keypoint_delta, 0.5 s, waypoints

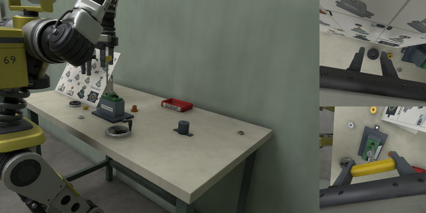R -221 153 1078, 0 100 0, 15 0 99, 83. L -361 230 1243, 0 100 0, 75 0 -66, 38. Base. Camera 388, 2 30 95, 100 -6 0

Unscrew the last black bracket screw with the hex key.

R500506500498499511503499490 L500500500
